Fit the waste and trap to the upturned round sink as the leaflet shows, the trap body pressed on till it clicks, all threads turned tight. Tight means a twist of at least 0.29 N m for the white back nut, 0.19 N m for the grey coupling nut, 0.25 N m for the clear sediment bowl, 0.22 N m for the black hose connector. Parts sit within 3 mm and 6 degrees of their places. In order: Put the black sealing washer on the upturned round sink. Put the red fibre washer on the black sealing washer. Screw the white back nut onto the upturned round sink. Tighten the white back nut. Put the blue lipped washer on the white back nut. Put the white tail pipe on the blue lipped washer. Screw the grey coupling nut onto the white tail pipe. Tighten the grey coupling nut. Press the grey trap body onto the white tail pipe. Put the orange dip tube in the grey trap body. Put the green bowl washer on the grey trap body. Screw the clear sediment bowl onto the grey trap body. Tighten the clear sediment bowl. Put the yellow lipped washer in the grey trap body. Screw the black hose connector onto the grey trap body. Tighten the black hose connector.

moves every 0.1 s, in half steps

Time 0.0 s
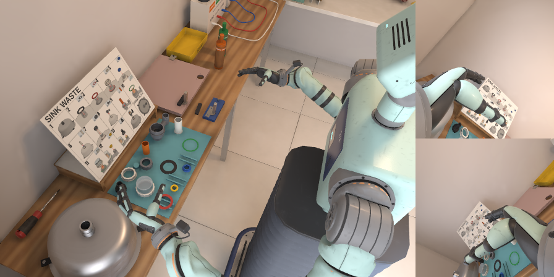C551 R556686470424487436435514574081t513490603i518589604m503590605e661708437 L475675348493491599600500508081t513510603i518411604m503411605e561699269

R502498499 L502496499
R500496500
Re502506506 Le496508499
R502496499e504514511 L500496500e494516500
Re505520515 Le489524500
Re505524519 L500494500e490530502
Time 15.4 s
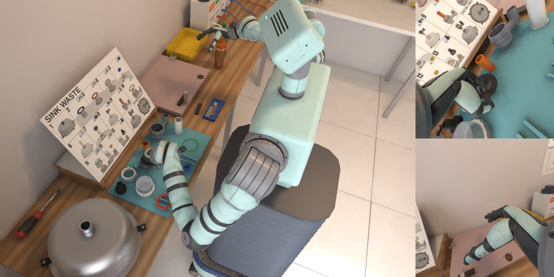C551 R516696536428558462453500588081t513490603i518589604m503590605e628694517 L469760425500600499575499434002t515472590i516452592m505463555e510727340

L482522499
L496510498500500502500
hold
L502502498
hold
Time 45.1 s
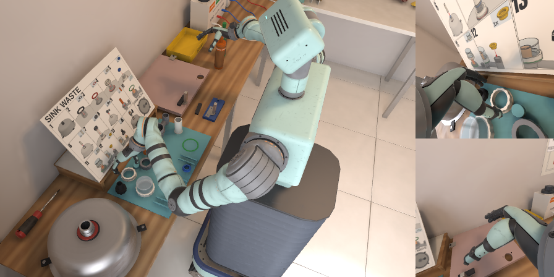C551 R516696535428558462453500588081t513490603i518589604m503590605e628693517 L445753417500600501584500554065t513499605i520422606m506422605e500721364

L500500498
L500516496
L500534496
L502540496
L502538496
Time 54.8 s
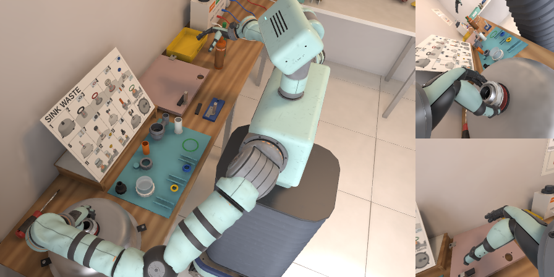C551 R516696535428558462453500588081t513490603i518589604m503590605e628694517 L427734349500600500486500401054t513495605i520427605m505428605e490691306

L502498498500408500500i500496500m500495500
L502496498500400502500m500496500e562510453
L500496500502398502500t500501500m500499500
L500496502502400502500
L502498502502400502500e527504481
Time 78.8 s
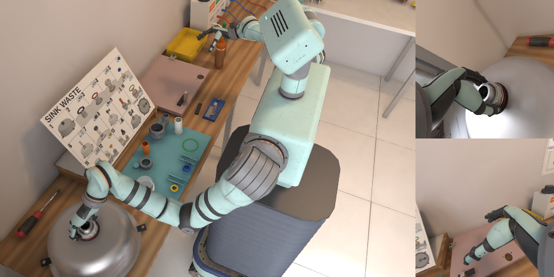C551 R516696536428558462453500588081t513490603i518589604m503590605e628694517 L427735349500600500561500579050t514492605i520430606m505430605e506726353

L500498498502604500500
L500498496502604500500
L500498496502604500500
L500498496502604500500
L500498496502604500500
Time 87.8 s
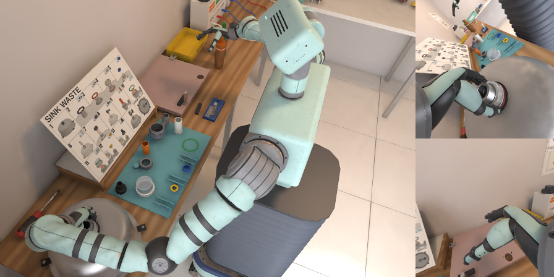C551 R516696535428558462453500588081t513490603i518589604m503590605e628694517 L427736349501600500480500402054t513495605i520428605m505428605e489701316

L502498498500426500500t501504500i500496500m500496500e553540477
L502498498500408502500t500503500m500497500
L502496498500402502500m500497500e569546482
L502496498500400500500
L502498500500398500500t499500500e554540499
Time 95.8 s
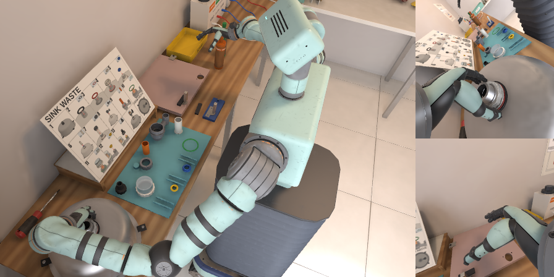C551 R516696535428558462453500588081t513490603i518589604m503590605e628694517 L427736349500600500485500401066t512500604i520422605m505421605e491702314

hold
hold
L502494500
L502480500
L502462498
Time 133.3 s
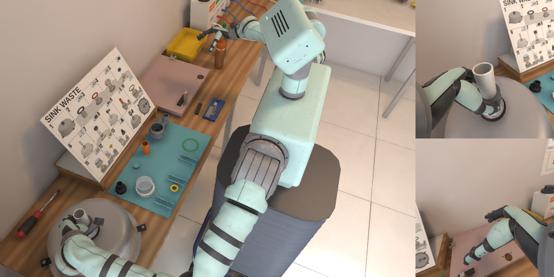C551 R516696536428557462453500588081t513490603i518589604m503590605e628694517 L427729348526583549588500452044t515490605i520433605m506432605e505694295

L494494502502570502500
L496492500502540502500
hold
hold
L498494496500502502500
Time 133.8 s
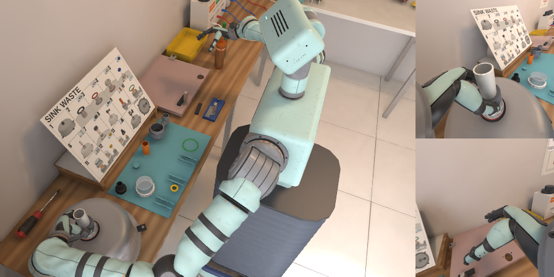C551 R516696535428558462453500588081t513490603i518589604m503590605e628693517 L427729348540583539568502427044t514490605i520433605m506433605e495693302

hold
hold
L498494498500498498500t497487499i499506500m500507499
L498492498500496494500t499496500i500502500m500502500
L498492498500494496500t500501500i500499500m500499500
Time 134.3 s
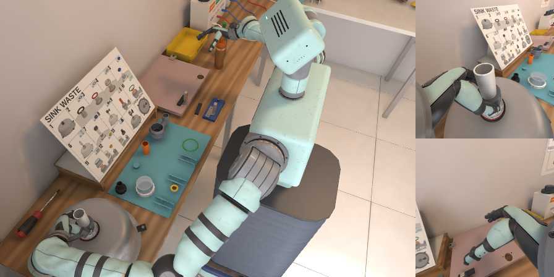C551 R516696535428558462453500588081t513490603i518589604m503590605e628694517 L427728348542582539569500428045t514491605i520433606m506432606e494692302

L498494498500486500500t501501500i500498500m500499500
L502494496500470502500t500501500i500498500m500498500
L506496496500450500500t500501500i500497500m500497500
L508498496500424500500t500504500i500495500m500494500
L510498495498404500500t500503500e581482438
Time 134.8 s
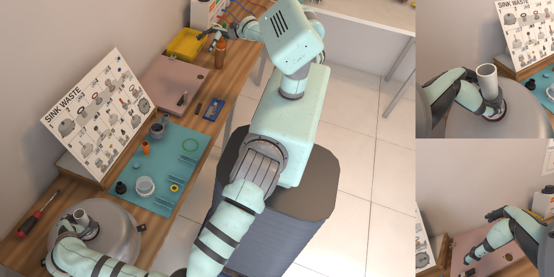C551 R516696535428558462453500588081t513490603i518589604m503590605e628693517 L426729348524582552592498461053t514494605i520429605m506429606e506692293

L514496501500402502500t499502500e570496460
L514496507502406504500t499500500e558548499
L510496507502402502500e542592538
L506498504500394502500e520612573
L504496502498390502500
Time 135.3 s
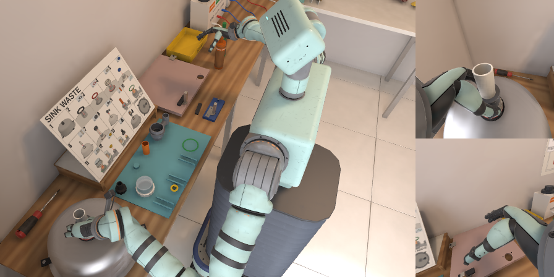C551 R516696535428558462453500588081t513490603i518589604m503590605e628693517 L427729348472582550586499551057t513496605i520426605m506425605e519707296

L504494504498388502500m499500500
L504496508498388502500
L501494510498390502500e470580729
L503496512496390500500e467540743
L505500514496390496500e459490722
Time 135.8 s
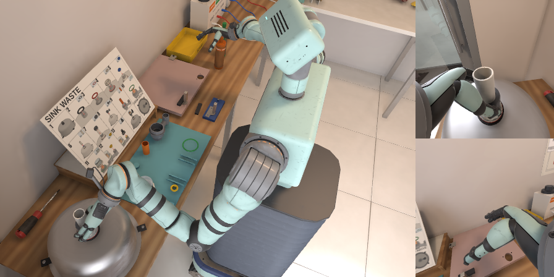C551 R516696535428558462453500588081t513490603i518589604m503590605e628694517 L427728348442581501499498600058t513496605i520426605m505425605e512729347

L503500516496404496500e455458676
L501498514498424498500e457446632
L502498508498454498500e472458585
L504498504498482498500
hold
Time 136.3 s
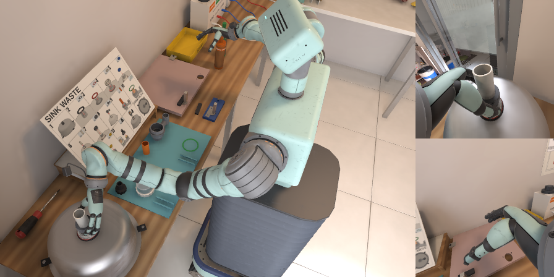C551 R516696536428558462453500588081t513490603i518589604m503590605e628694517 L427728349452582469444499583057t513496605i520426605m505425605e504719377

L502498500
hold
hold
hold
L500498500
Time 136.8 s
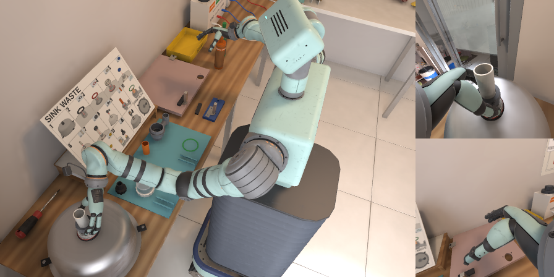C551 R516696536428558462453500588081t513490603i518589604m503590605e628693517 L427728349452582468444500583057t513496605i520426605m505425605e504719377

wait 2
Li500501500m500501500
Lt500496500i500504500m500505500
hold
Lt500496500i500505500m500505500
Lt500496500i500499500m501500500
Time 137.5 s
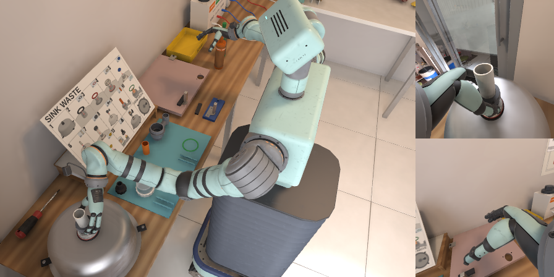C551 R516696535428558462453500588081t513490603i518589604m503590605e628693517 L427728350452582468444500583051t513492605i520429605m505429606e504719377

Lt500496500m500499500
Lt499496500
Lt499496500
Lt500496500
Lt500496500
Lt500498500i500502500m500502500
Lt500493499i499504500m500505499
Lt501487498i499507500m500508499
L502498494500516500500
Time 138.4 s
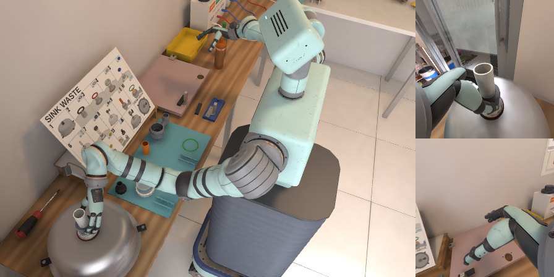C551 R516696536428558462453500588081t513490603i518589604m503590605e628693517 L427728350452582468444500583046t513487605i520428605m505428605e503719377

L503498490500540500500t501487498i500507500m500508499e525536441
L503498488500564500500e539548406
L503500486500582500500t501486498e548546378
L501500484500592500500e549534358
L499500486500596498500e546516354
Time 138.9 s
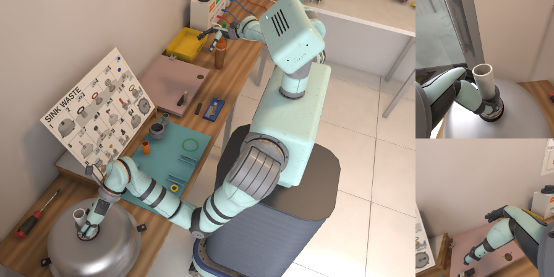C551 R516696536428557462453500588081t513490603i518589604m503590605e628693517 L427728349443582506512500599045t513488605i520431606m505431605e514730351

L499500488500598498500
L497500488502598500500
L495500488502598500500
L493500490502596500500
L492500492502596500500
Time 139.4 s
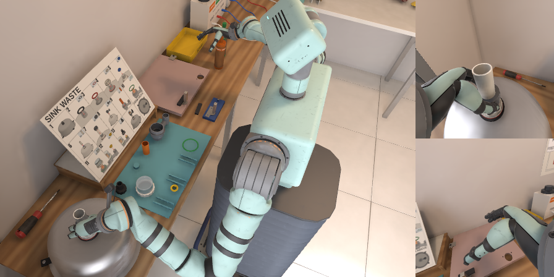C551 R516696535428557462453500588081t513490603i518589604m503590605e628693517 L428728349471583549586500551045t514488605i520431606m505431605e523721311

L490500493502596500500
L488500495502596500500t498485497m501505499e463418432
L488498495502594498500e445440471
L486498497502594500500e428460506
L486496499502594502500e412470532
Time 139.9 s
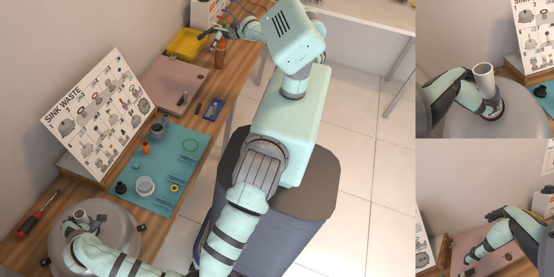C551 R516696535428557462453500588081t513490603i518589604m503590605e628694517 L427729348521582553593499464045t514489604i520431606m506431605e511702297

L488496501502586502500e408472545
L490496501502574500500
L492494500502548500500i499503500m500504500
hold
Lt497484498
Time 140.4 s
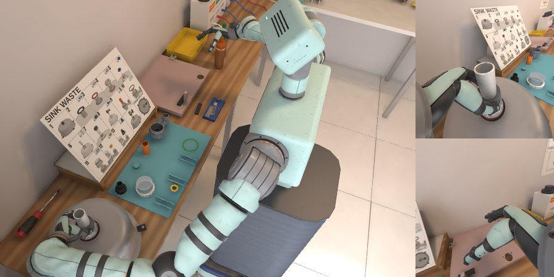C551 R516696535428558462453500588081t513490603i518589604m503590605e628694517 L427729348542582539568500427046t514489604i520431606m506431605e494697306

hold
Lt497486498i500503499
Lt499494500i500501500m500502500
Lt500501500i500499500m500499500
L498496500500494500500t500501500
L498496500500488500500t500501500i500498500m500498500
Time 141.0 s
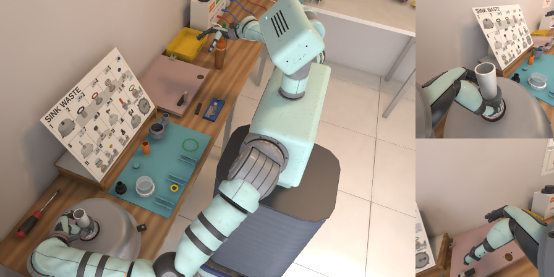C551 R516696535428558462453500588081t513490603i518589604m503590605e628693517 L426729348541582540570500429049t515492605i520430606m506430605e495697305

L502496498500474500500t500501500i500497500m500497500
L506496496500456500500t500502500i500495500m500495500
L508498496498432500500t500502500i500497500m500497500
L510500495498408500500e592524455
L512498497500396502500e590528467
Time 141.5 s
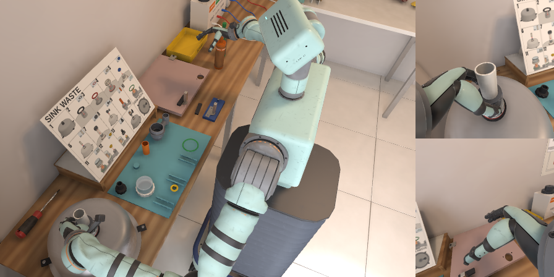C551 R516696535428558462453500588081t513490603i518589604m503590605e628693517 L426729348517583554596498473056t514495605i520426606m506426605e511701296

L514496503500394502500t499501500e572542496
L512496507500394502500e548570538
L508496504500392504500e524590581
L504498504500390504500t499500500e502598620
L504496506500388502500
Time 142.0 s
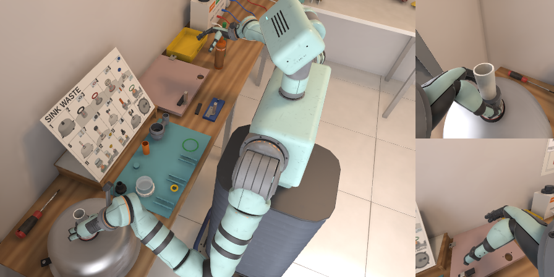C551 R516696535428558462453500588081t513490603i518589604m503590605e628694517 L427729348457582539566499575057t513496605i520426606m506426605e522720310

L504496508498388500500m499500500
L503496510498390500500
L503498512498390498500e452506688
L501498512496390498500
L501498512496404498500
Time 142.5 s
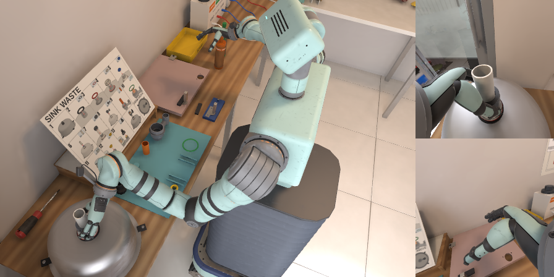C551 R516696536428558462453500588081t513490603i518589604m503590605e628693517 L427728348444582484470498595057t513496605i520426606m505426605e510728359

L501496512496424498500e454446624
L502496508498452498500e470456583
Le486478537
L502498500
L502500498498500498500
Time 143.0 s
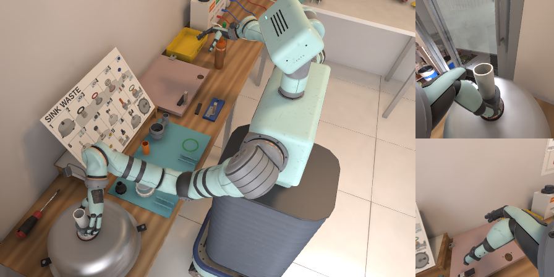C551 R516696536428558462453500588081t513490603i518589604m503590605e628693517 L427728349452582468444499583057t513496605i520426606m505426605e504720377

hold
L500498500i500499500m500501500
Lt500496500i500503500m500505500
hold
Lt500496500m500505500
